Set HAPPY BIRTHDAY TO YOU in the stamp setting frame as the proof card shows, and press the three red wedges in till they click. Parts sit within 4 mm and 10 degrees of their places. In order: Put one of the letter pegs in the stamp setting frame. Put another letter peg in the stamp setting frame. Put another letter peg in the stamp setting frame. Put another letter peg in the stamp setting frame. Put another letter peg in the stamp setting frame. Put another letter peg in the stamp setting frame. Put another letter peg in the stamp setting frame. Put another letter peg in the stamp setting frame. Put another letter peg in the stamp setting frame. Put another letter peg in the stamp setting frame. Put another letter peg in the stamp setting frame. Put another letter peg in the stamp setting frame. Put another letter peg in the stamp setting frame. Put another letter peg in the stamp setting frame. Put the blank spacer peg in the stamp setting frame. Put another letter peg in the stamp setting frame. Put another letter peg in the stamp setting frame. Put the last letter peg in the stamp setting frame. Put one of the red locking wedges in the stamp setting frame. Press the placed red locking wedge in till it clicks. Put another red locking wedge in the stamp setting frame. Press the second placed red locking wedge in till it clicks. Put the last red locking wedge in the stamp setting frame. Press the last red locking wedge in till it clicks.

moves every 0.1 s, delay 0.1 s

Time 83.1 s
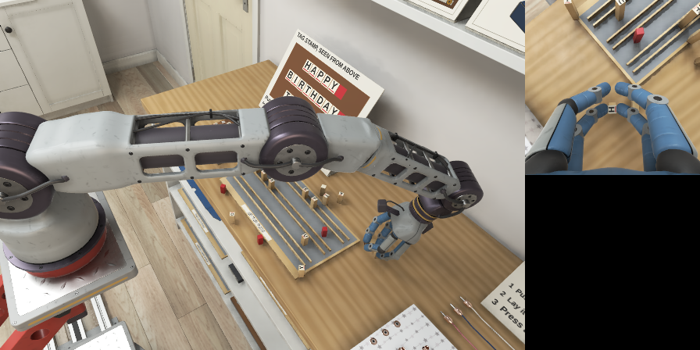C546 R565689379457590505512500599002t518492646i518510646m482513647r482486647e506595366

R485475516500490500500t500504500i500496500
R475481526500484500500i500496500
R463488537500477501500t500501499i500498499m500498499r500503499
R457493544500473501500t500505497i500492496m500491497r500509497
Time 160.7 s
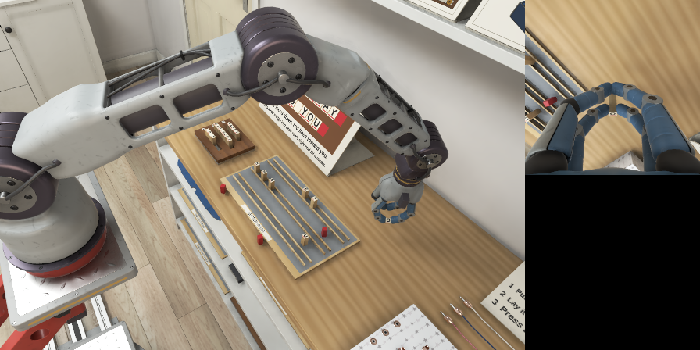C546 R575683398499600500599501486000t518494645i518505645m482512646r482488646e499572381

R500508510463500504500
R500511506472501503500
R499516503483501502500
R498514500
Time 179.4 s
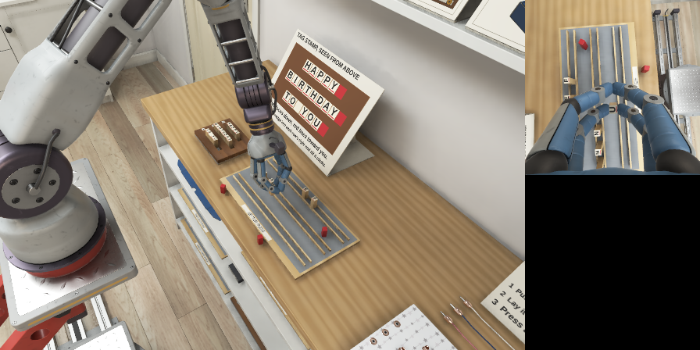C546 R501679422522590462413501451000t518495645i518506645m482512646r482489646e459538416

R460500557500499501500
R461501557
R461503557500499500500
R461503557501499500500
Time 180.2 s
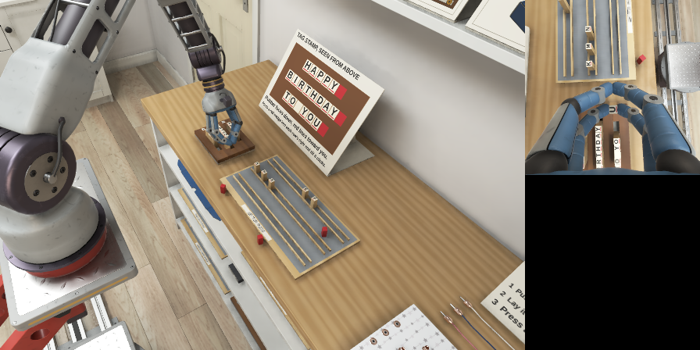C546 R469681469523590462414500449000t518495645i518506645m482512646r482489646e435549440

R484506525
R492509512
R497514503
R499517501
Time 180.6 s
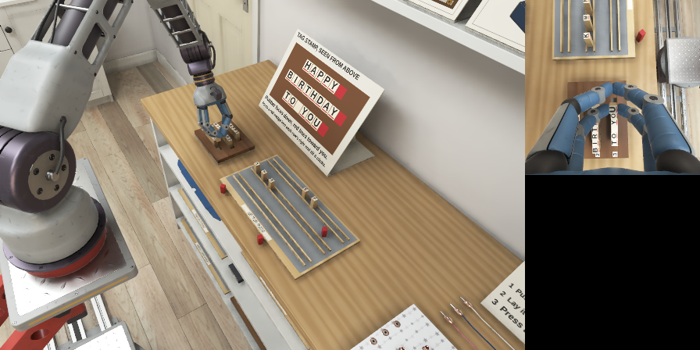C546 R464685475523590462415500448000t518495645i518506645m482512646r482489646e432554444

R500514500
R501509500
hold
R500501500
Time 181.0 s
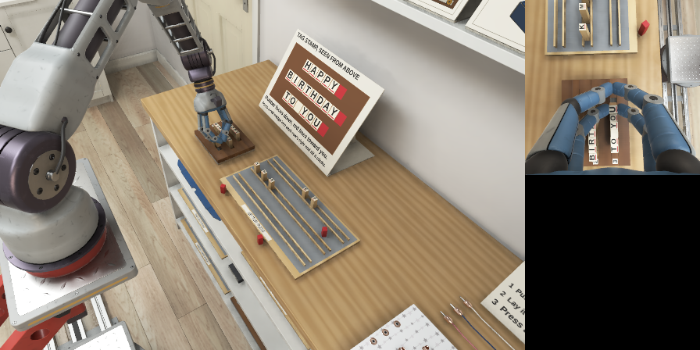C546 R464689476523590463415500448000t518495645i518506645m482512646r482489646e433557446

hold
hold
R499501501
R498503501500501500500
R498506501
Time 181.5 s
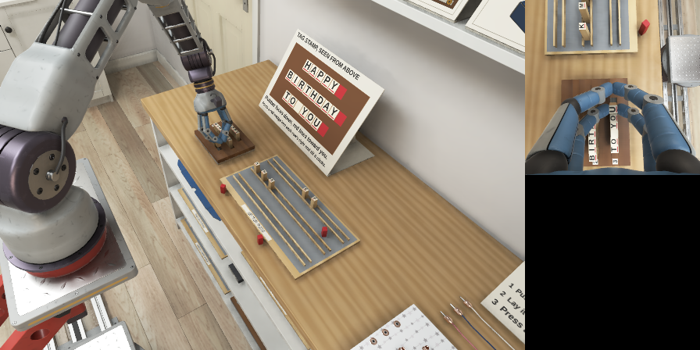C546 R464689476523590463415500448000t518495645i518506645m482512646r482489646e432558446

R499508501
R499508501501500498500
R498507501502500497500
R498505501502500497500
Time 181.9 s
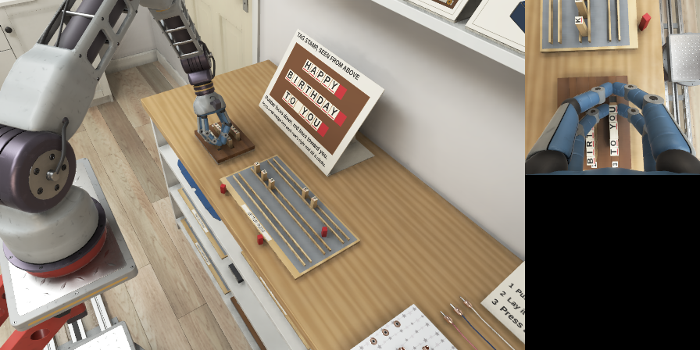C546 R463692476524590463414502449000t518495645i518506645m482512646r482489646e432560447

R499504500
hold
R500501500
hold
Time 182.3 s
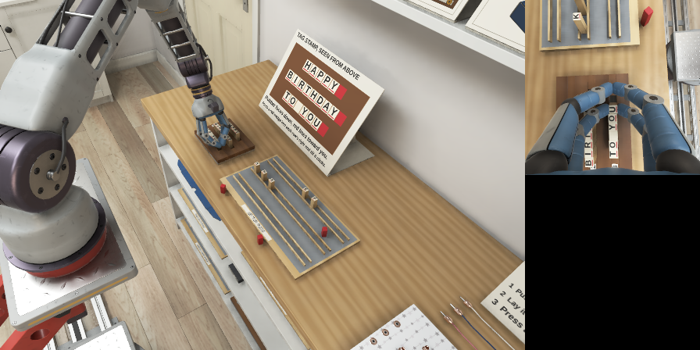C546 R463693476526590464414504449000t518495645i518506645m482512646r482489646e431560447

hold
R499500499501500498500
R499500499502500497500t500506496i500490494m500485493r500515493
R498500499503500496500t500496500i500501499m500496498r500503498
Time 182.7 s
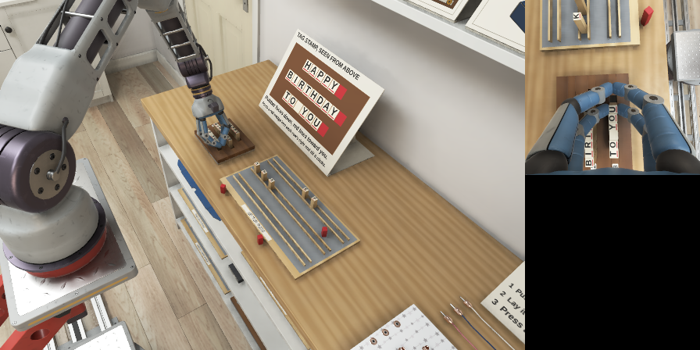C546 R463693476527590465414506449000t518495645i518506645m482512646r482489646e430559447

R499500500503500496500t500489501i500510501m500503500r500495500
R499498500502500497500t500490501m500504500r500495500
R500497500t500496501i500505501m500500501r500499500
R501490500498500502500t500497500i500504500m500502500r500498500
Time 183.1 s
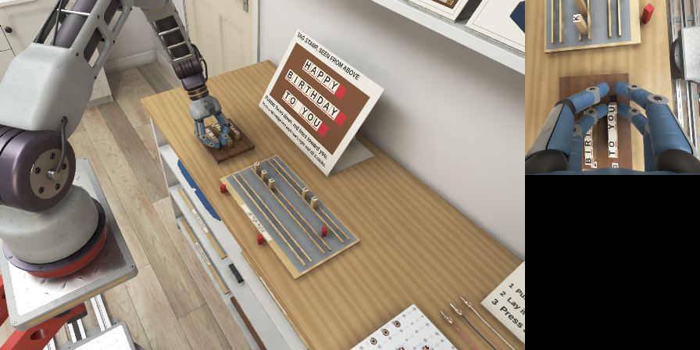C546 R462693476531590468415512449012t518485646i518514646m482515646r482485646e429558447

R502484501496500506500t500496500i500504500m500503500r500497500
R504482499497501505500
R506486495498504503500
R513491484499511501500
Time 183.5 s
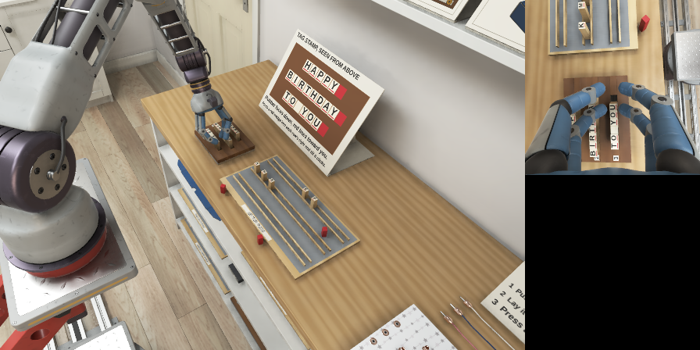C546 R463687476526590465414505450020t518482646i518517646m482518646r482482646e431554445

R523495474500519500500
R532496463500526500500
R538496457500531501500
R541496453500533501500
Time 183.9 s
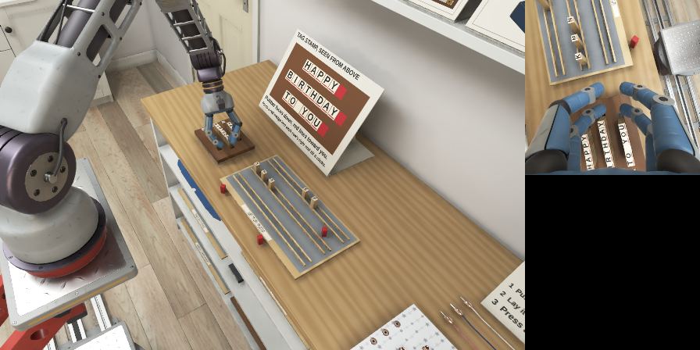C546 R473685464514590459403504477021t518481646i518518646m482518646r482482646e444552438

R541496452499534501500
R541497453499534501500
R542498454500534501500
R541499454500533500500
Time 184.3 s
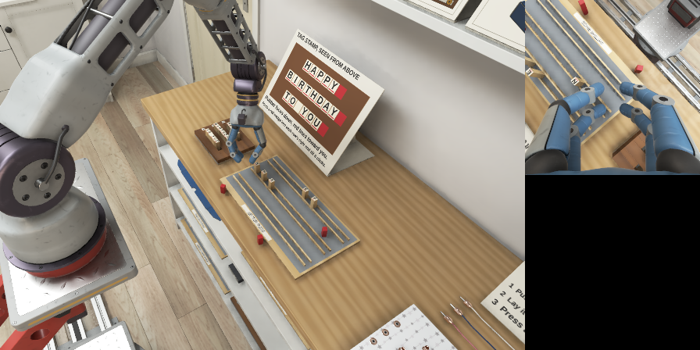C546 R490683444491590457403503526021t518481646i518518646m482518646r482482646e463551425

R542500454500533500500
R541501454500534500500
R542502454500534501500
R542502455500533501500
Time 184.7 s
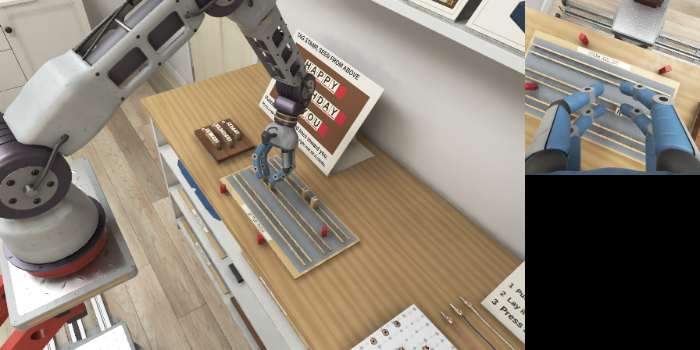C546 R506683425471590467427502569021t518481646i518518646m482518646r482482646e479554408

R542503455501533500500
R542504455501533500500
R541505456500533500500
R536505461500529500500
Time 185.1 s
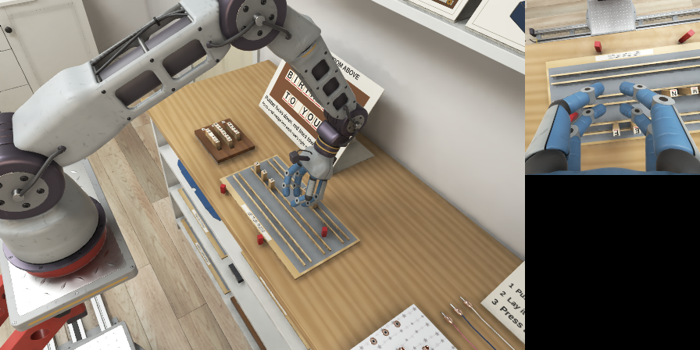C546 R523684407459590485467500595021t518481646i518518646m482518646r482482646e492560389

R529504469500523500500
R519506481500514499500
R509507491500507499500
R503504497
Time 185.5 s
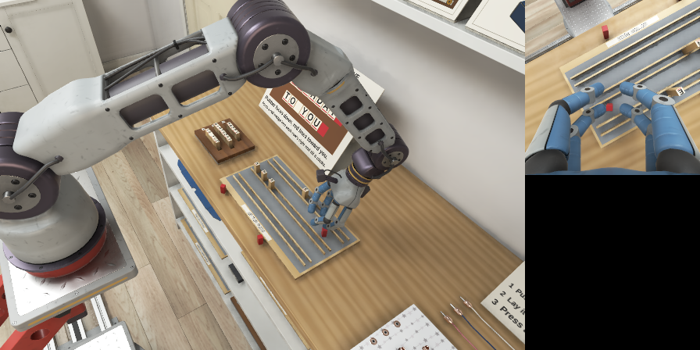C546 R534687396456590498496500600021t518481646i518518646m482518646r482482646e497564379

R501502499500501500500
hold
hold
R499506500
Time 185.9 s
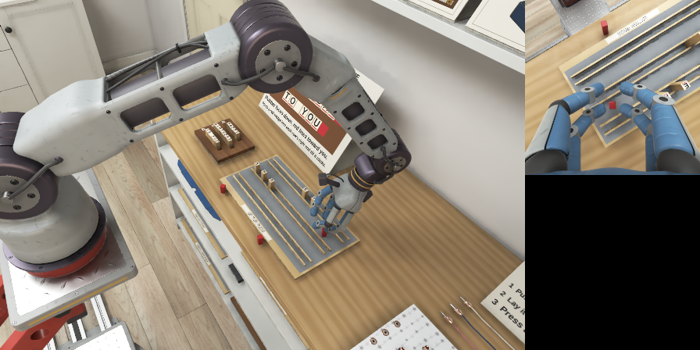C546 R534688395456590499498500600021t518481646i518518646m482518646r482482646e497565379

R499513500500501500500
R500517500
R500515500t500501500i500499500m500499500r500502500
R500510500t500504500i500496500m500495500r500505500
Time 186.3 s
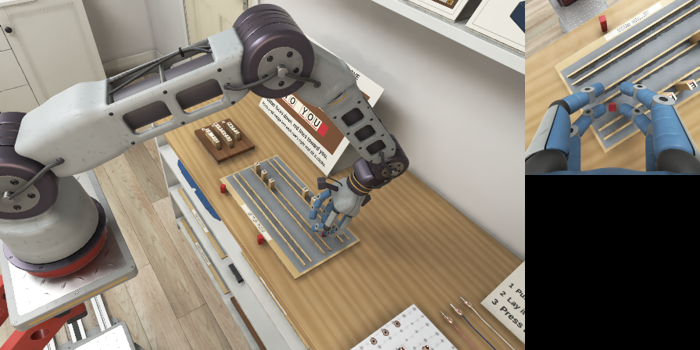C546 R534693395456590499498500600021t518481646i518518646m482518646r482482646e499569379

R500504500
R500501500t500504500i500496500m500495500r500505500
R500499500t500504500i500496500m500495500r500505500
R500492500t500504500i500496500m500495500r500502500
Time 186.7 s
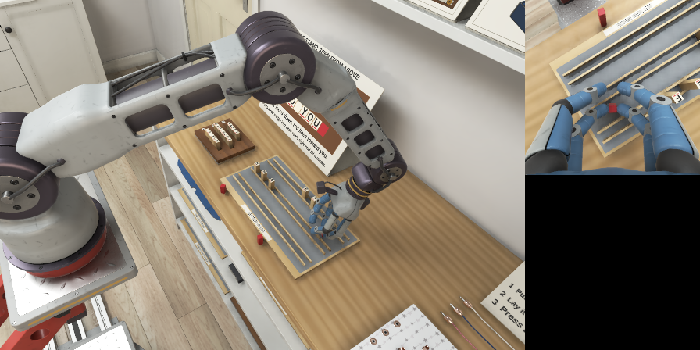C546 R534694395456590499498500600012t518486646i518514646m482514647r482486647e499570379

R499483500t500504501i500496501m500500499r500500499
R498475502500501500500t500504500i500496500m500500499r500500499
R496472507500502500500t500505500i500495500
R489478520500506500500t500505500i500494500
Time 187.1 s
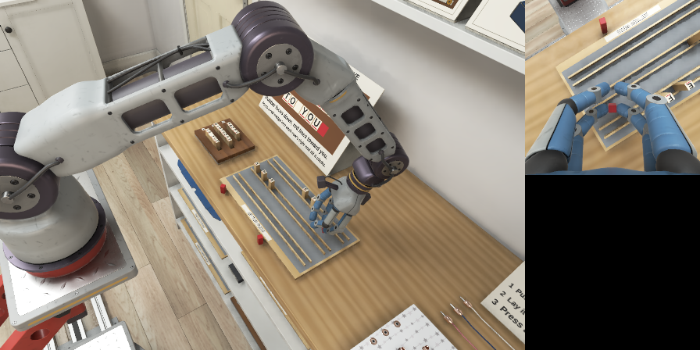C546 R534687396456590499499500600003t518491647i518509647m482514647r482486647e496563379

R479486533500510500500t500501499i500498499m500497499r500503499
R470493547500515500500t500504497i500493496m500491497r500509497
R465494555500518500500t500509495i500486492m500484493r500516493
R463495559500519500500t500512494i500483490m500481491r500519491
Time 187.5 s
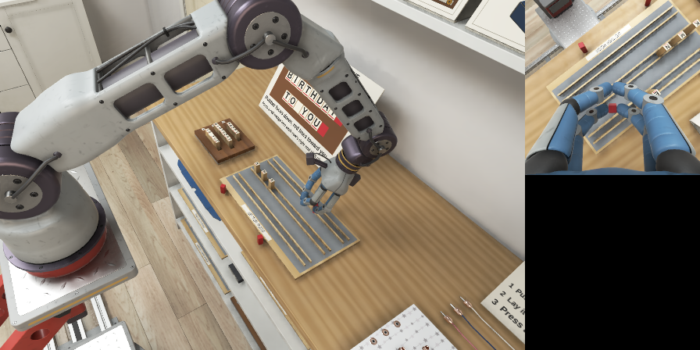C546 R524681412457590506516501599000t518493646i518506646m482512646r482487646e490555387

R463496559501519500500m500481491r500519491
R463497560501520500500i500484492
R463499560501520500500i500484492
R463499560501519500500
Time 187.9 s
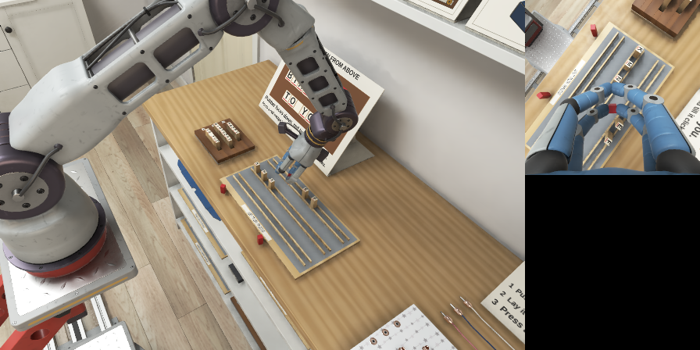C546 R509680437461590518542501591000t518494645i518505645m482512646r482488646e481549399

R463501559501519500500
R463502560501520500500
R463503560501520500500
R464504560500519500500
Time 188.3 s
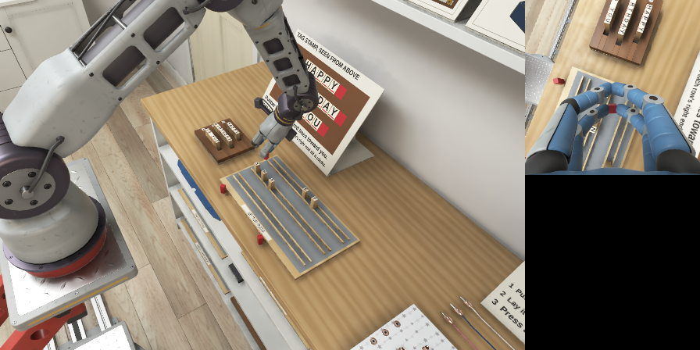C546 R494680462467590528566500576000t518494645i518505645m482512646r482488646e471547412

R464505558500519500500
R469505551501517500500
R475504541501513500500
R485506526501508500500
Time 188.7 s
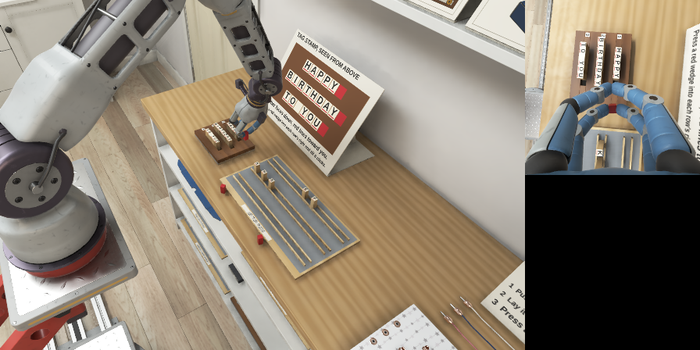C546 R480682484475590535582501557000t518494645i518505645m482512646r482488646e461548424

R492509513501504500500
R498514504501502500500
R499517501
R500514500
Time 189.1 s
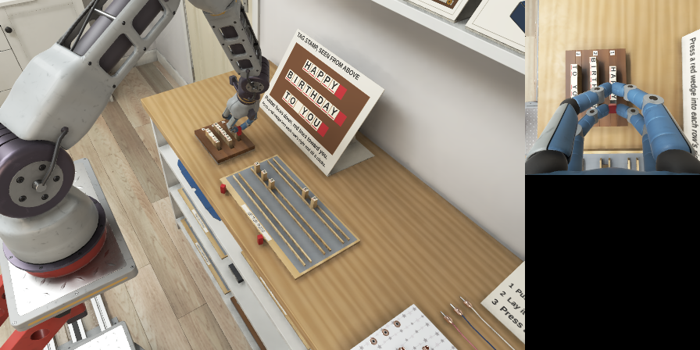C546 R477687490477590537585501552000t518494645i518505645m482512646r482488646e461552427

R500508500
R500503500
R500501500
hold
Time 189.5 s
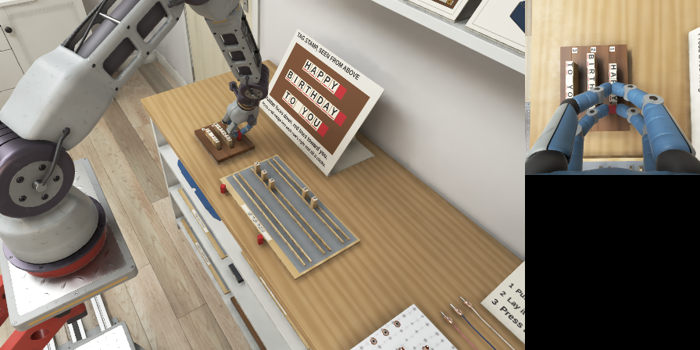C546 R477690490477590537585500552000t518494645i518505645m482512646r482488646e461554428

hold
R500500503
R500501505500501500500
hold
R500502501
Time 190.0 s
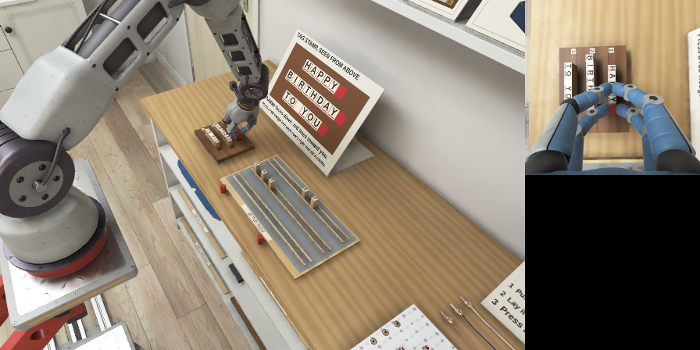C546 R477690491477590537586500551000t518494645i518505645m482512646r482488646e461554428

R500504500
R500507500
R500507500499500501500
R501506501498500503500
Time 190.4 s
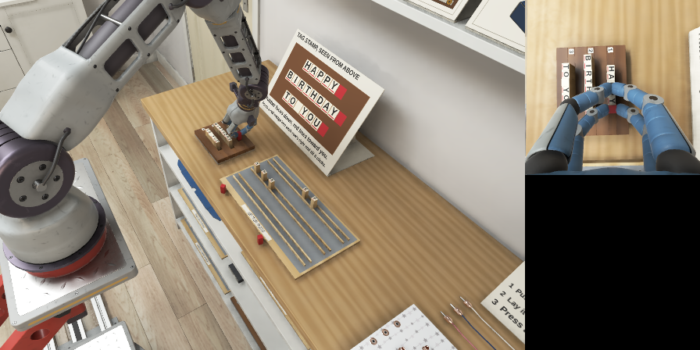C546 R477692491477590537586500551000t518494645i518505645m482512646r482488646e461556429

R501504501
R501503500499500502500
hold
R501501500
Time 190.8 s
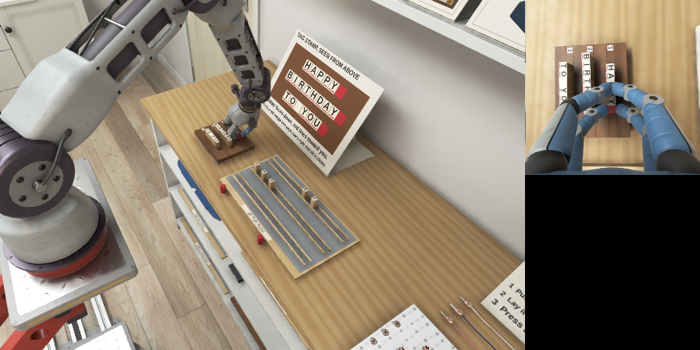C546 R478694491474590536586505551000t518494645i518505645m482511646r482488646e463558429

hold
hold
hold
R500500500499500501500t500509496i500486493m500483493r500517493
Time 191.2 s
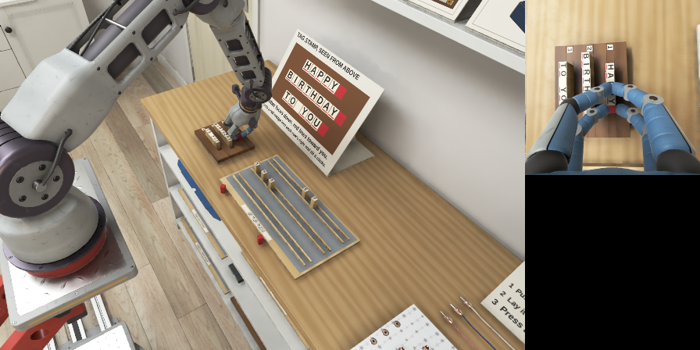C546 R478694491474590535586505551000t518494645i518505645m482511646r482488646e463558429

R501500501498500503500t500502498i500495497m500491496r500509496
R501499501498500504500t500493501i500506501m500501500r500500499
R501499500497500504500t500490501i500511502m500505501r500496501
R500498500498500503500t500491501m500505501r500496501
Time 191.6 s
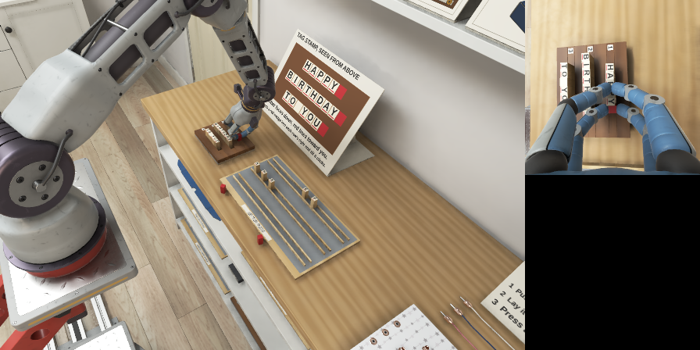C546 R478693491470589533585510551005t518488646i518509646m482514646r482486646e464560429

R501497500499500502500i500507501m500504501r500496501
R500489500m500502500r500498500
R500483500t500502500i500498500m500498500r500502500
R499484499502500497500t500504500i500495500m500494500r500505500
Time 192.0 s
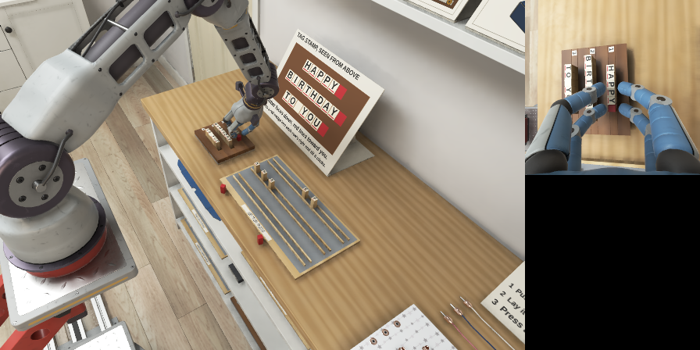C546 R478689492468589532585512551016t518484646i518516647m482517647r482483647e463557428

R499493498503500494500t500504500
R498498498504500493500t500504500i500495500m500494500r500505500
R498501497504500494500t500504501i500495500m500494500r500505500
R499501498503500496500t500504501i500495500m500494500r500505500
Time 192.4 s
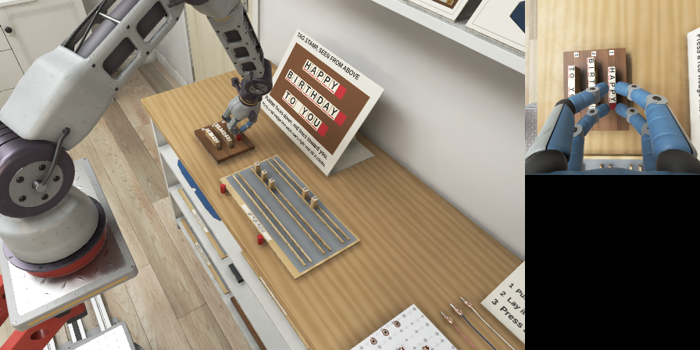C546 R477688491476590537586502551004t518489647i518510647m482510647r482489647e461553427

R500501499501500498500t500505500i500494500m500494500r500505500
Ri500498499m500498499
Rt500508496i500489495m500488494r500511495
Rt500518491i500476486m500475486r500525486
R500504500t500526484i500465475m500464475r500535475
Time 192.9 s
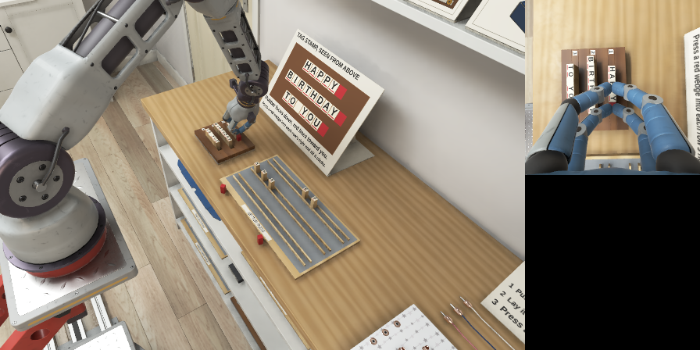C546 R477688490477590538586500551000t518494646i518505646m482505646r482494646e460552427

R500507500t500526483i500463473m500463473r500537473
R500508500r500536474
R500506500i500464474
R500506500t500525484
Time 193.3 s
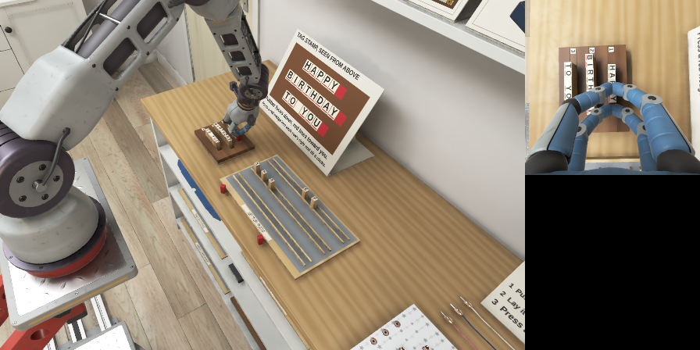C546 R477691490477590537586500551000t518496645i518505646m482504646r482494646e461554428

R500506500r500536474
R500505500
hold
hold
R500495500
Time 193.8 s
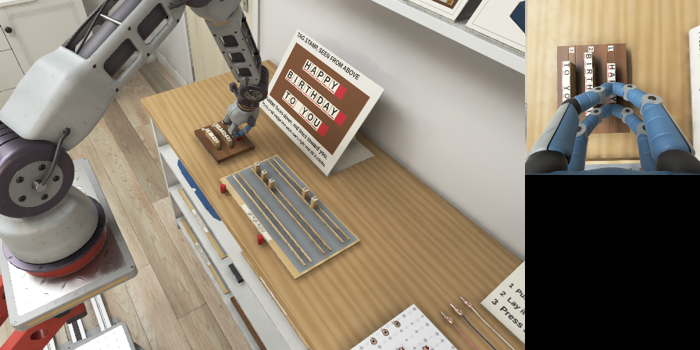C546 R478691490478590537586500551000t518496645i518505646m482503645r482494646e461555428

R500487500m500465474r500536475
R499484498500501500500t500516490i500474484m500475484r500526484
R499488494500503500500t500499498i500495496m500496496r500505496
R498492482500509501500t500488501i500512501m500513501r500489501
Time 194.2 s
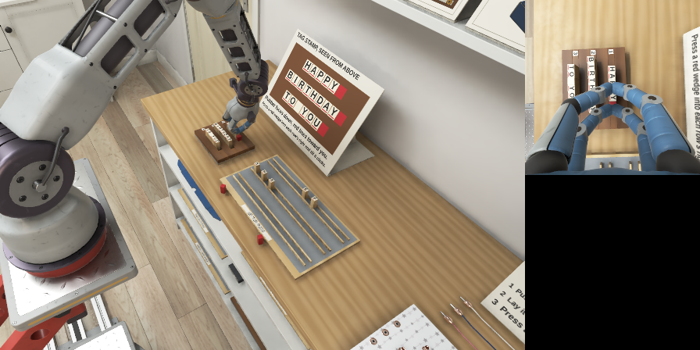C546 R477686489478590538587500550000t518494646i518505645m482504646r482494646e460550426

R497493470499515502500t500488501i500514501m500514501r500488501
R494493457499521503500
R493494449499525504500r500494501
R493496444499527504500
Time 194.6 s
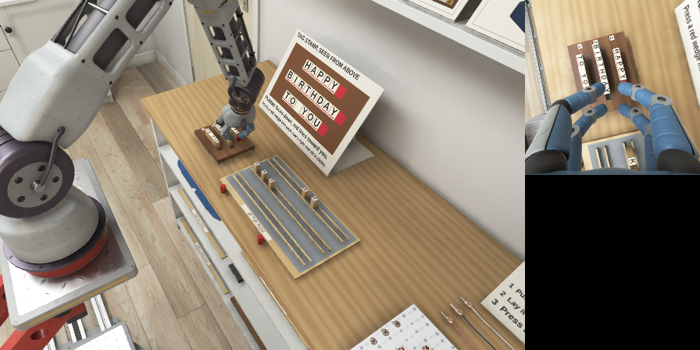C546 R475683473486590542597504524019t518482647i518518646m482518647r482483647e460541419

R494499444499528504500t500499500
R493502444499528504500
R493505445500527504500
R494507452500524503500
